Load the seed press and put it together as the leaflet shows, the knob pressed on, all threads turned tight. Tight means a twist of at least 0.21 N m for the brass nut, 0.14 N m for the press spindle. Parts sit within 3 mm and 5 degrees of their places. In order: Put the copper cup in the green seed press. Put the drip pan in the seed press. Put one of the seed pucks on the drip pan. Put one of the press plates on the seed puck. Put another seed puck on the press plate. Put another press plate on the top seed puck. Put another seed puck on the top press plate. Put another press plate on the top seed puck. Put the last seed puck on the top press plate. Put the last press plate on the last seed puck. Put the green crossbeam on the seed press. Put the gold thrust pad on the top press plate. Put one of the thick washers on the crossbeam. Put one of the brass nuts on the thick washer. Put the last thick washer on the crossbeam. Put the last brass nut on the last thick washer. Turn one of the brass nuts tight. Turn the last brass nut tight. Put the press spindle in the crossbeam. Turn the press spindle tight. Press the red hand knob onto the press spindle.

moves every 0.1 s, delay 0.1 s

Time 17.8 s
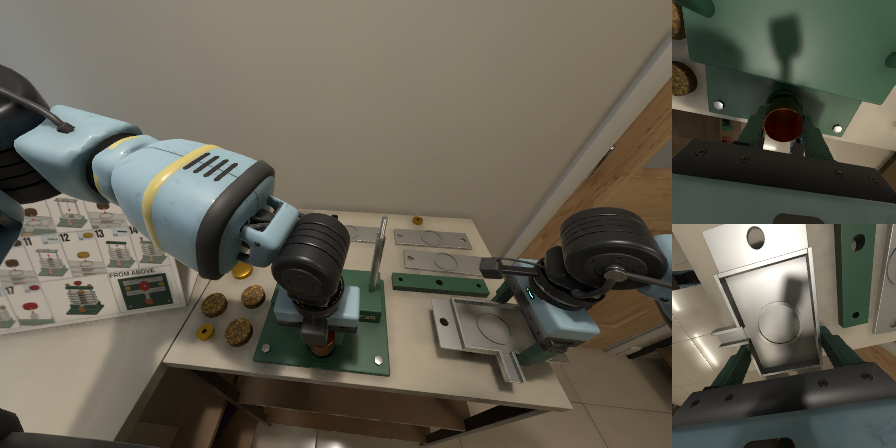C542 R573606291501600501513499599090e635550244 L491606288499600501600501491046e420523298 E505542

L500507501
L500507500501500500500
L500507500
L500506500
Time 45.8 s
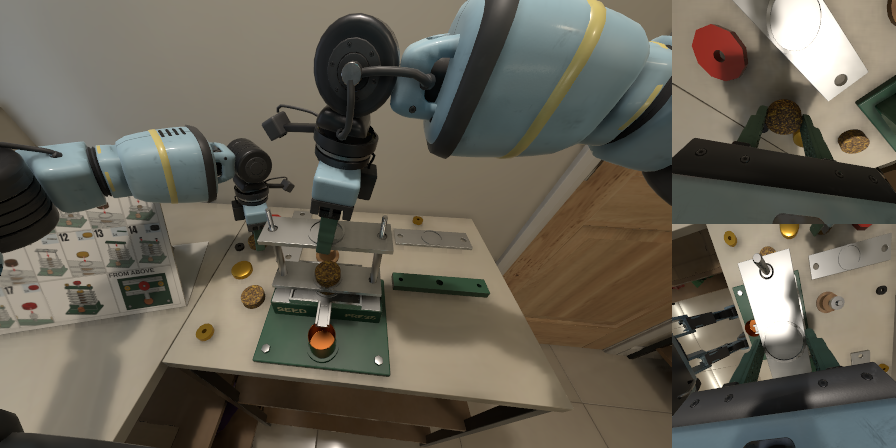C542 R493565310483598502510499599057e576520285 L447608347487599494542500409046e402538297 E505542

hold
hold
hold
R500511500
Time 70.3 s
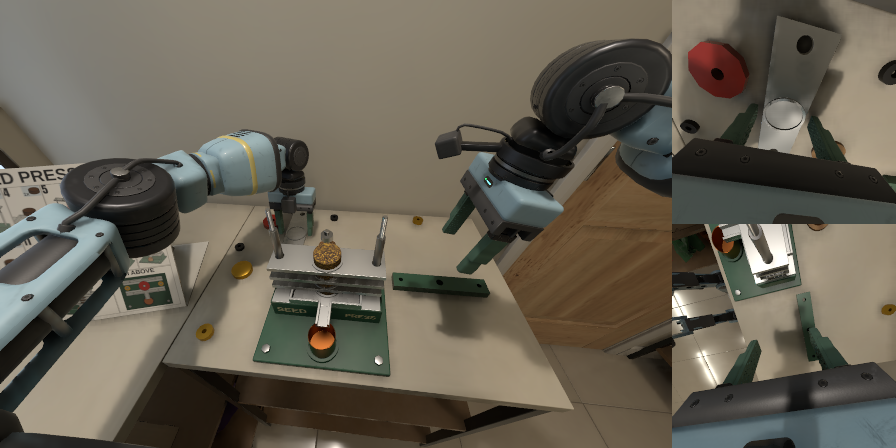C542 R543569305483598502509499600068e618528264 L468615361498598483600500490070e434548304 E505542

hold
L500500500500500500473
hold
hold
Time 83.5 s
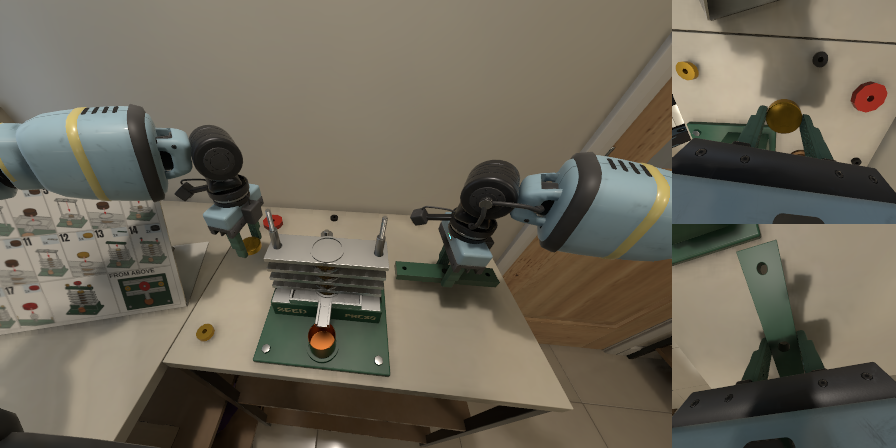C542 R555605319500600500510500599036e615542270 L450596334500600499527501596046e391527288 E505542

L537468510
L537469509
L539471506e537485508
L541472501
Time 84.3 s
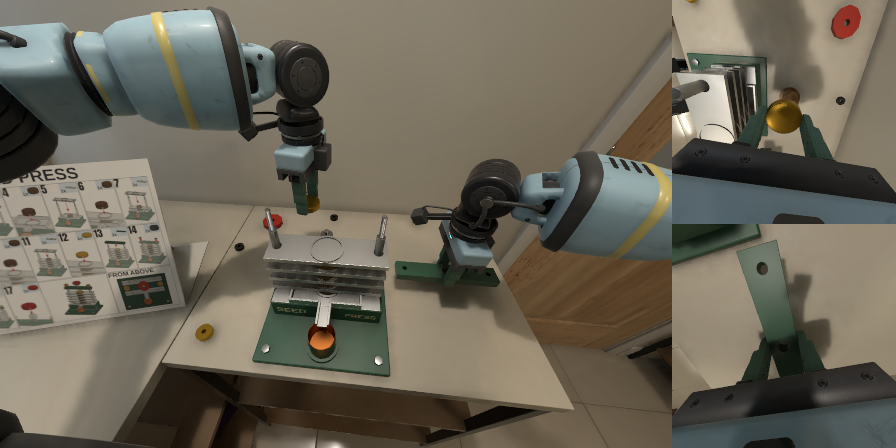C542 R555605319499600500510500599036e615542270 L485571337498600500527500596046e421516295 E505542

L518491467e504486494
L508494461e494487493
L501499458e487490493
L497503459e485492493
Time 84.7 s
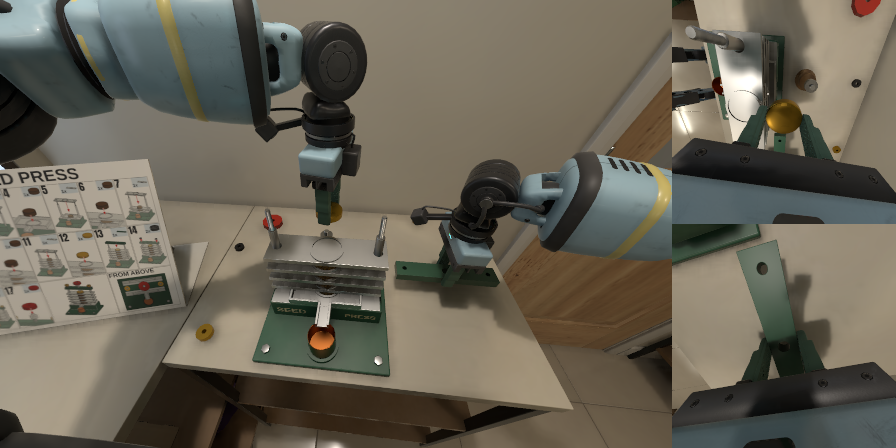C542 R555605319499600500510500599036e615542270 L494567324498600501527500596046e424511293 E505542

L497506471
L498508484
L499506494
hold
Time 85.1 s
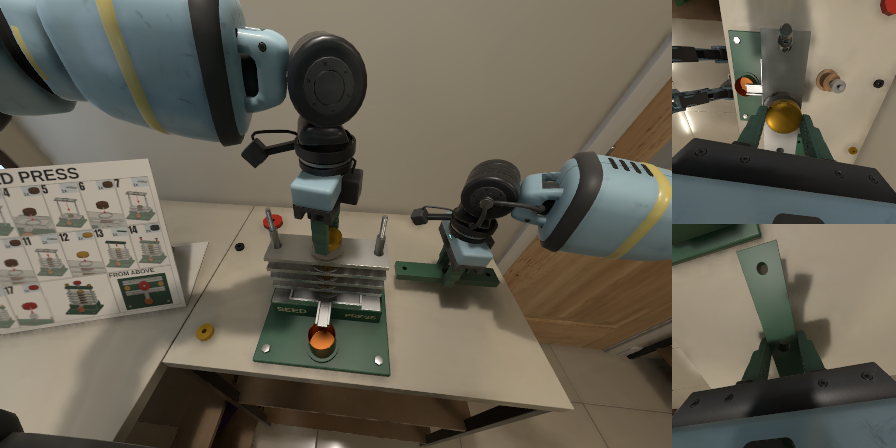C542 R555605319499600500510500599036e615542270 L493570311499600500526500596046e420509292 E505542

hold
hold
L500502500
L500506500
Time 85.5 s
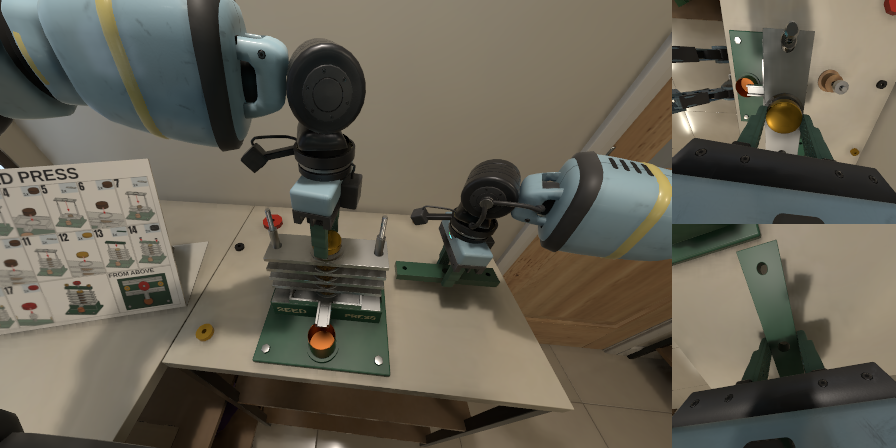C542 R555605319499600500510500599036e615542270 L493571311499600500526500596046e420509292 E505542

L500507499
L500506499
hold
hold
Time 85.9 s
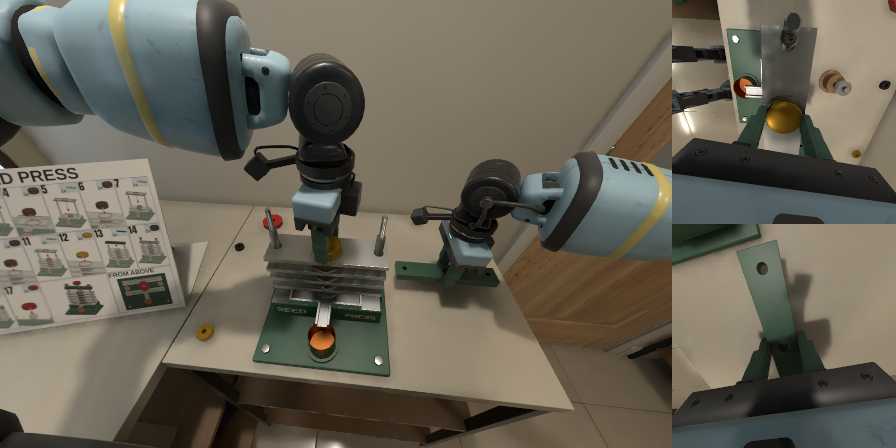C542 R555605319499600500510500599036e615542270 L493573311499600500527500596046e420510292 E505542

hold
L500500500500500500512
hold
hold
L499500499
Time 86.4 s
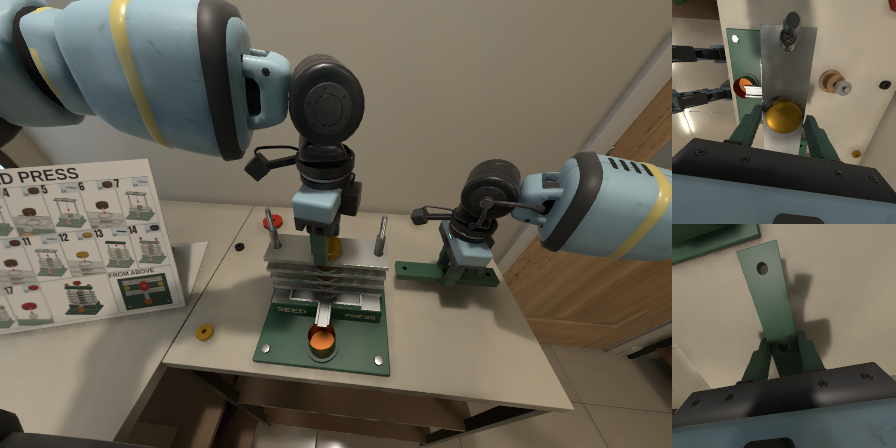C542 R555605319499600500510500599036e615542270 L493573311499600500526500596058e420510293 E505542

R500495500 L499498499
R500484500 L499486500500501501500
R500470500 L498474501500503502500
R499456499 L495470505501504502500
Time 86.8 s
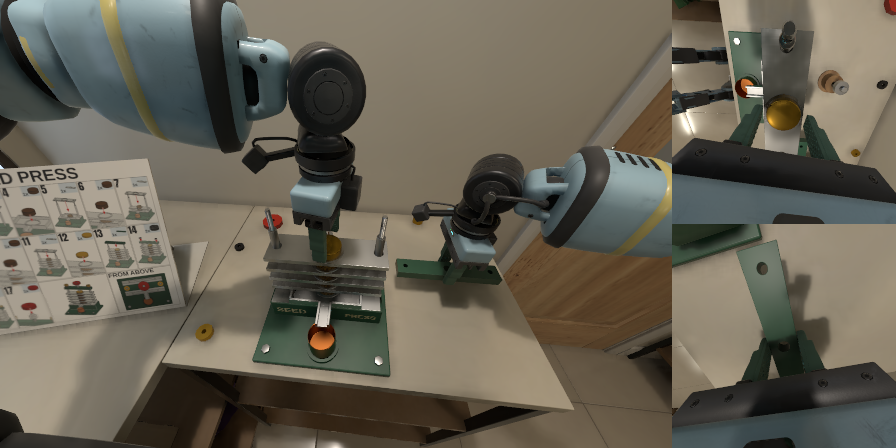C542 R555601319499600500510500599036e615541270 L493569311498600500528501596058e420509292 E505542

R498449499e497476498 L489474511501504503484e499489493
R493445499e494474499 L482486519501505504500
R488445498e489474502 L476500526502506504500
R481447498e484474505 L471514531502506504500
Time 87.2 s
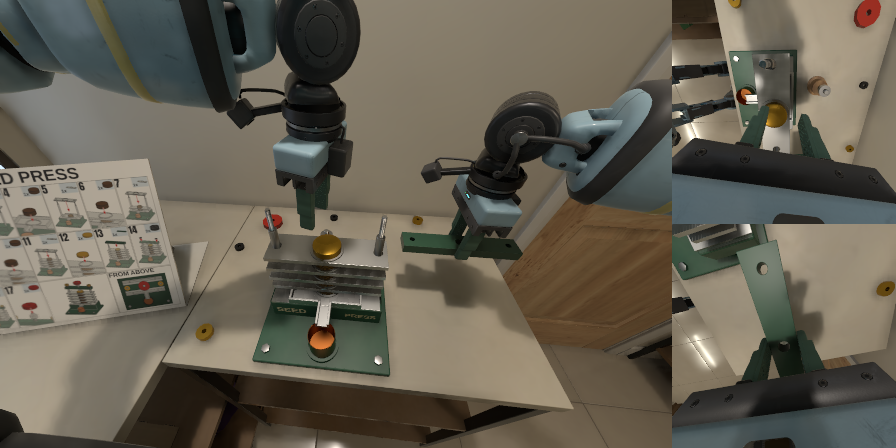C542 R553580318499600500510500599036e613532269 L487561317493600502535501594042e419506290 E505542

R476450497e480475507 L468523534502505504500
R470453495e476475508 L467527534502505503500
R465458494e472476509 L467529532501505503500
R461461494e469476509 L466529530502505503500
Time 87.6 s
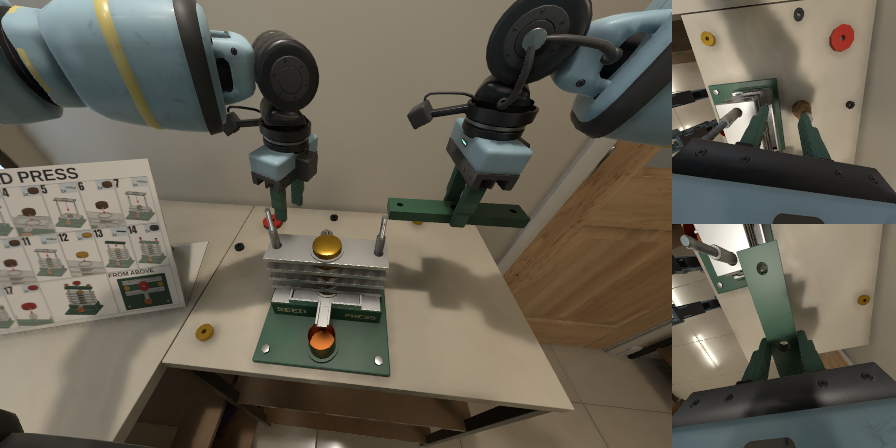C542 R542559316500600500510500599036e605521272 L473571331488599505542501591042e413512292 E505542

R458464494e465477509 L464531527502505503500
R455472493e463481509 L462532522502505503500
R451479493e460485509 L460533518502505504500
R449489493e459489509 L460532514503505503500
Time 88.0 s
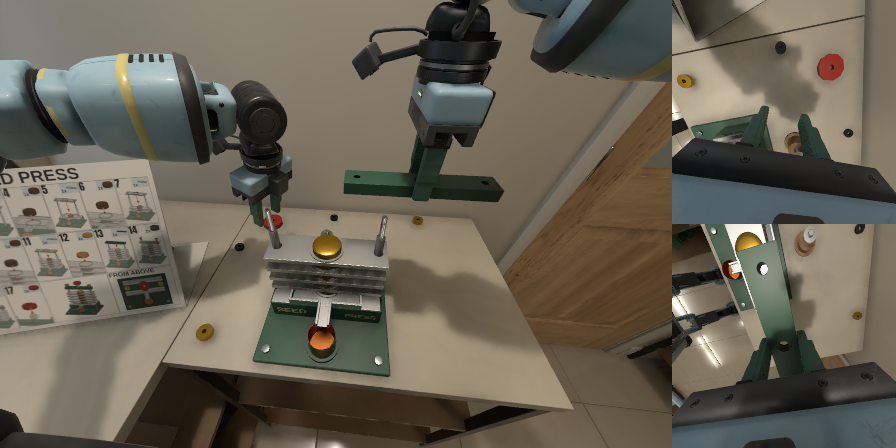C542 R523546314500600500510500599036e590512276 L457585343484598508549501587042e406520293 E505542

R448499492e458493509 L459533510503505503500
R450507492e461497508 L459533508502505504500
R454512493e464501507 L462533507502505504500
R468514495e475505506 L472528505502504502500
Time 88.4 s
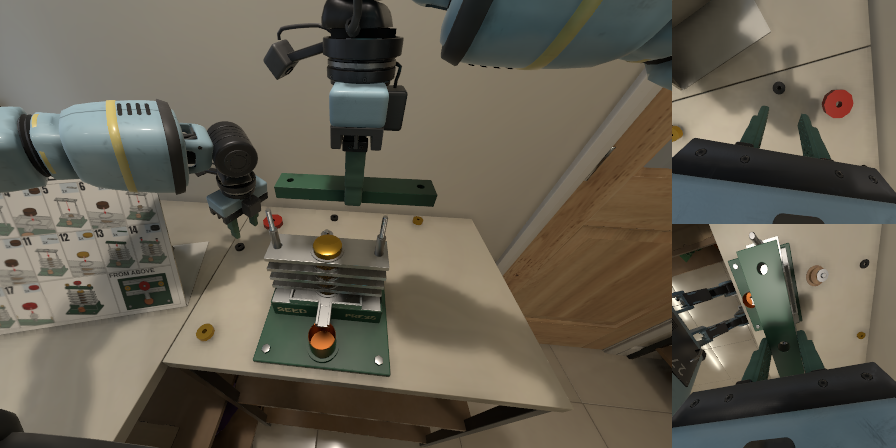C542 R501548310500600500510500599036e572509280 L439600347479597512555501583042e396527291 E505542

R482512497e486505504 L482520503
R494506499e496502501 L492510502
Re498499500
hold
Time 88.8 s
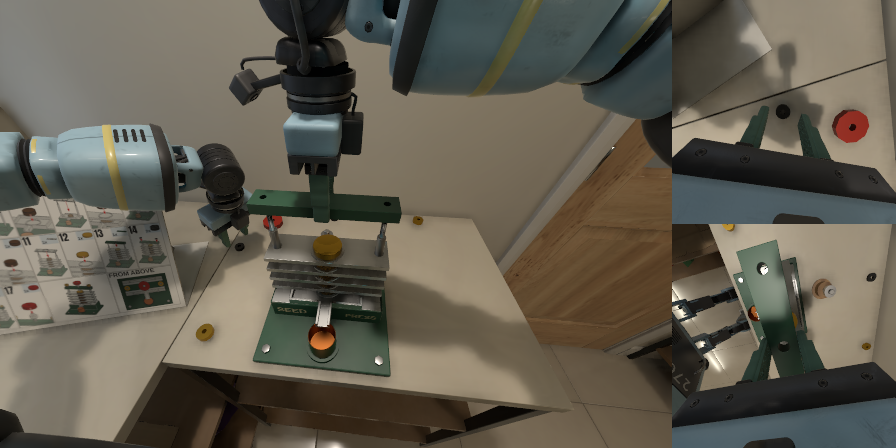C542 R493553309500600500510500599036e565511282 L432607348479597514558501582042e391531290 E505542

hold
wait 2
R500499500 L500509499
R500500500 L500518499500500501500
R500501500 L500520499
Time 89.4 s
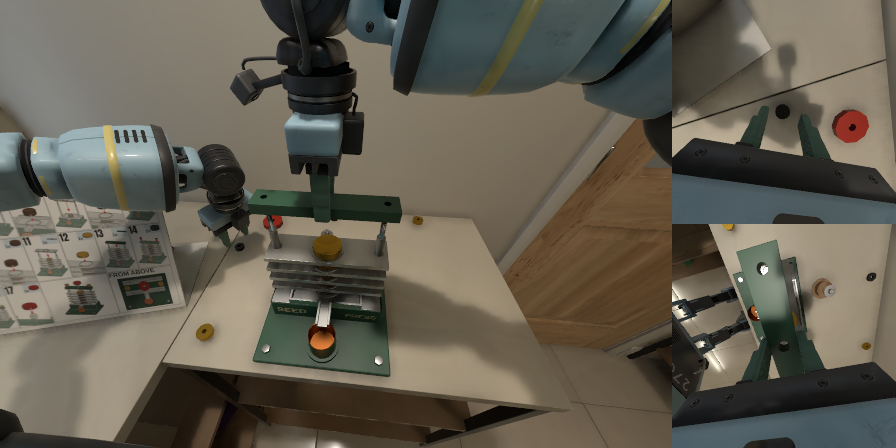C542 R493553310499600500510500599036e565511282 L432609349479597514558500582042e391532290 E505542

R500500499 L500516500
R500500499 L500510500
R500499499 L500503500500500500470
R500500500
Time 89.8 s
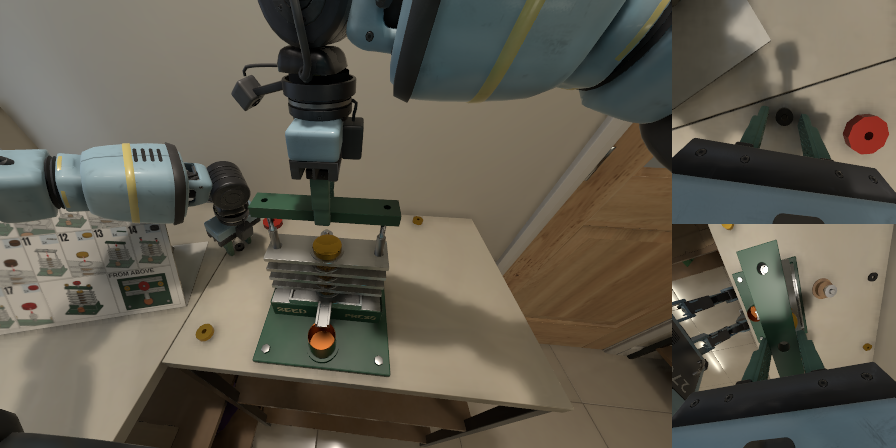C542 R493554310500600500510500600036e565511283 L432616348478596514557501582042e393535291 E505542

R500500500
R500500500
hold
R500498499
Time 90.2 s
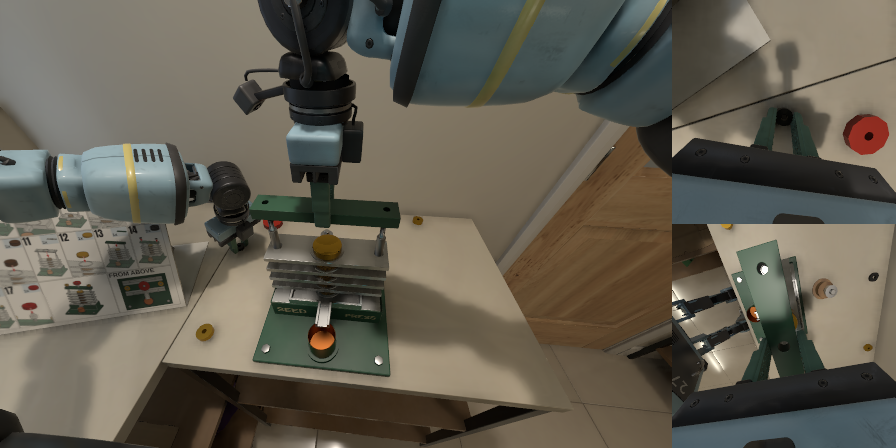C542 R493555310499600500510500599036e565512283 L432616349478596514557501582021e393536291 E505542

L500498499
L500489499
L500479500
L500475500
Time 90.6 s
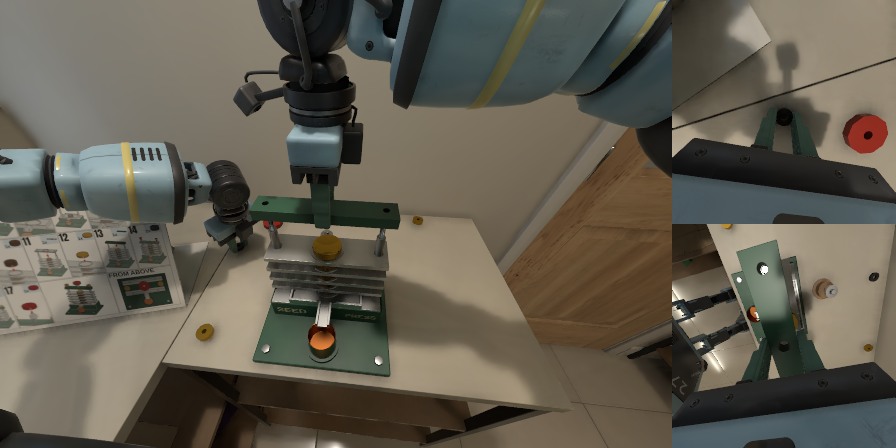C542 R493555310499600500510500599036e565512283 L432614348478596514557501582021e392535291 E505542

L500478499e498489496
L501487500e501490498
L501495500e500497499
R500498500 L500499500e500500500
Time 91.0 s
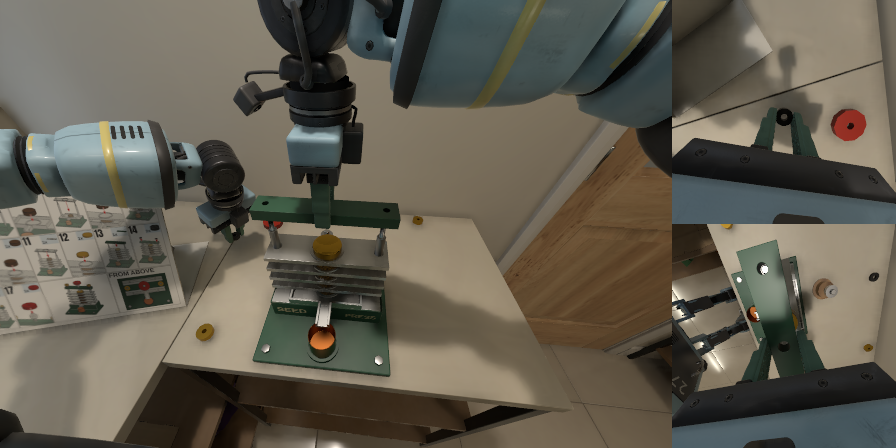C542 R493556310499600500510500600036e565512283 L432606348478596514557501582021e392531290 E505542

hold
R500498500
R500506499
R500513499
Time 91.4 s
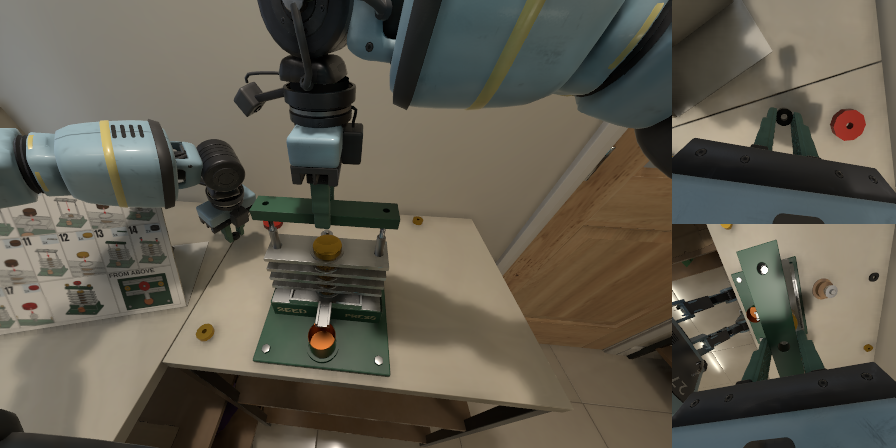C542 R493556310499600500510500599036e565512283 L432605348478596514557501582021e392531290 E505542

R501515500
R500512500
R500508499
R500504499
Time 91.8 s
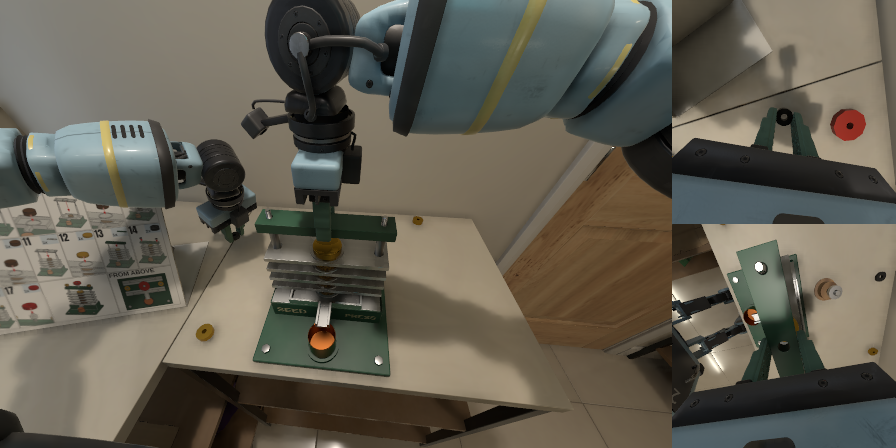C542 R493563310499600500510500599036e566515284 L432606348478596514557501582021e392531290 E505542

hold
hold
R500501500500500500514
hold
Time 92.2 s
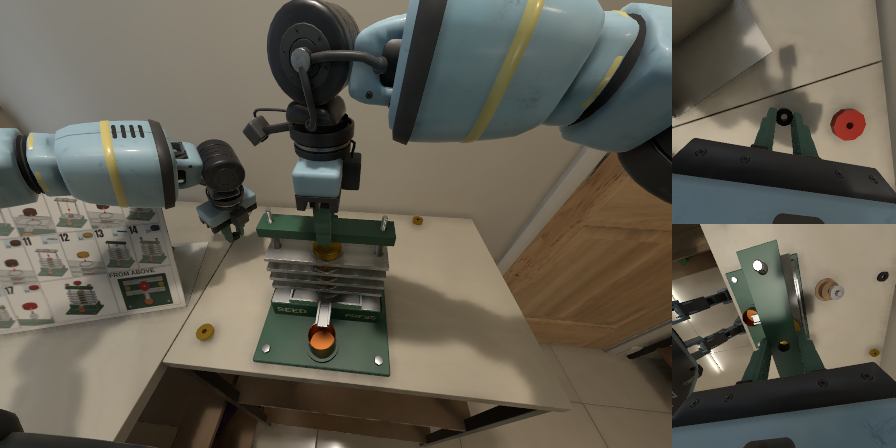C542 R493564310499600500510500599036e566516285 L432605348478596514557501582021e392531290 E505542

hold
hold
R500493499
R500480499
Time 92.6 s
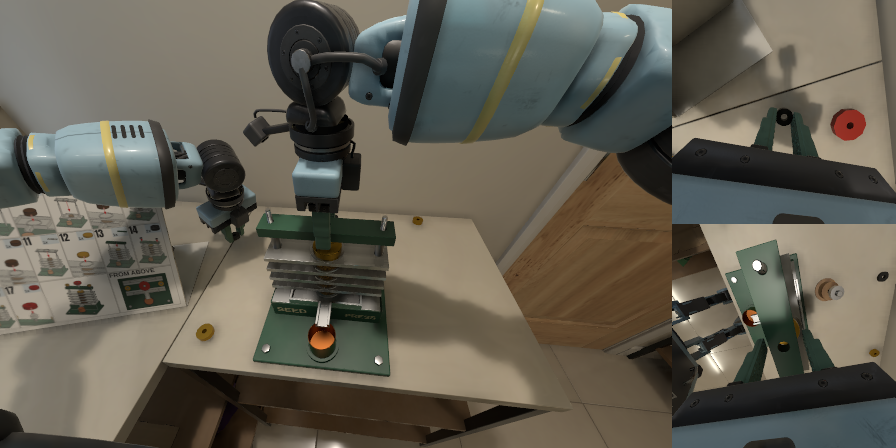C542 R493564310500600500510500599050e566516285 L432606348478596514557501582021e392531290 E505542

R504467502
R511460506
R521463510 L506496499
R532472514 L515489498501501500500
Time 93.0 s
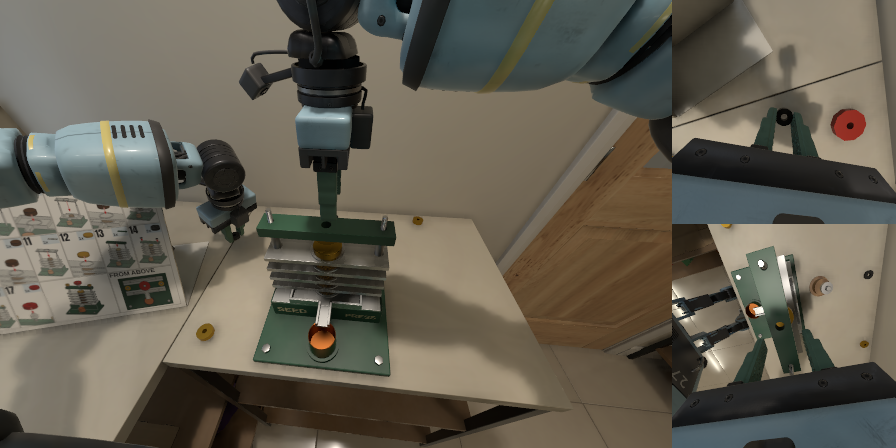C542 R497549311499600500510500600050e566511283 L432605348478596514557501582021e392531290 E505542

R541484518e525495493 L527480496
R546495521 L536473494500502500500
R548506522 L542470493499503500500e525483507
R547516522 L544468493500503500500e529481507
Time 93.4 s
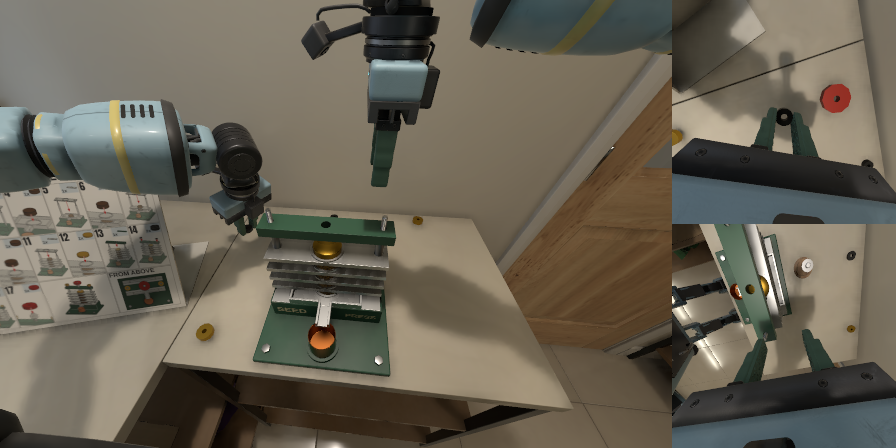C542 R515544320499600500510500599050e576509280 L445596346478596516560501580021e397527292 E505542

R544525521 L544468493500502500500e530483506
R540530519 L543469492500502500500e529484504
R538534518 L542470489500502500500e530484503
R537535517 L542468486500502500500e528483500
